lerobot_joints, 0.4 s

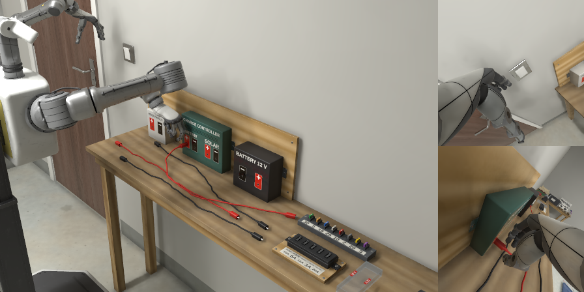R joints 94 43 -97 95 -106 101 -30, 603 -184 963, 10 -5 -99, 19 -98 7, 25, tips 15 30 134, 26 72 135, 7 71 135, -11 44 71. L joints 69 87 -29 125 88 -93 55, 552 353 1277, 0 0 -100, -100 0 0, 104, tips 9 10 133, 25 -112 135, 6 -113 135, -11 -113 131. Torso joints 726. Base. Camera -544 -1644 1859, 62 64 -45, 73 -69 1
{"right_j1.pos": 94.5, "right_j2.pos": 43.2, "right_j3.pos": -97.2, "right_j4.pos": 94.7, "right_j5.pos": -105.6, "right_j6.pos": 100.8, "right_j7.pos": -30.3, "right_grip.pos": 24, "right_thumb_x.pos": 15.2, "right_thumb_y.pos": 29.9, "right_thumb_z.pos": 133.7, "right_index_x.pos": 25.9, "right_index_y.pos": 71.7, "right_index_z.pos": 135.1, "right_middle_x.pos": 6.5, "right_middle_y.pos": 71.2, "right_middle_z.pos": 135.1, "right_ring_x.pos": -11.1, "right_ring_y.pos": 43.7, "right_ring_z.pos": 71.3, "left_j1.pos": 69.2, "left_j2.pos": 87.5, "left_j3.pos": -28.6, "left_j4.pos": 124.5, "left_j5.pos": 87.9, "left_j6.pos": -93.0, "left_j7.pos": 55.0, "left_grip.pos": 100, "left_thumb_x.pos": 8.8, "left_thumb_y.pos": 9.9, "left_thumb_z.pos": 133.1, "left_index_x.pos": 24.9, "left_index_y.pos": -112.5, "left_index_z.pos": 134.8, "left_middle_x.pos": 6.5, "left_middle_y.pos": -112.6, "left_middle_z.pos": 135.3, "left_ring_x.pos": -11.4, "left_ring_y.pos": -113.3, "left_ring_z.pos": 131.3, "t1.pos": 726.4, "forward.pos": 0.0, "left.pos": 0.0, "turn_left.pos": 0.0}

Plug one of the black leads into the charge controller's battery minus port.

{"right_j1.pos": 97.4, "right_j2.pos": 40.5, "right_j3.pos": -99.6, "right_j4.pos": 104.1, "right_j5.pos": -114.1, "right_j6.pos": 100.0, "right_j7.pos": -30.7, "right_grip.pos": 25, "right_thumb_x.pos": 15.1, "right_thumb_y.pos": 30.1, "right_thumb_z.pos": 133.7, "right_index_x.pos": 25.9, "right_index_y.pos": 71.6, "right_index_z.pos": 135.1, "right_middle_x.pos": 6.8, "right_middle_y.pos": 71.3, "right_middle_z.pos": 134.8, "right_ring_x.pos": -11.1, "right_ring_y.pos": 43.7, "right_ring_z.pos": 71.5, "left_j1.pos": 69.2, "left_j2.pos": 87.5, "left_j3.pos": -28.6, "left_j4.pos": 124.6, "left_j5.pos": 87.9, "left_j6.pos": -93.0, "left_j7.pos": 55.0, "left_grip.pos": 100, "left_thumb_x.pos": 8.8, "left_thumb_y.pos": 9.9, "left_thumb_z.pos": 133.1, "left_index_x.pos": 24.9, "left_index_y.pos": -112.5, "left_index_z.pos": 134.8, "left_middle_x.pos": 6.5, "left_middle_y.pos": -112.6, "left_middle_z.pos": 135.3, "left_ring_x.pos": -11.4, "left_ring_y.pos": -113.3, "left_ring_z.pos": 131.3, "t1.pos": 726.4, "forward.pos": -0.1, "left.pos": 0.0, "turn_left.pos": 0.0}
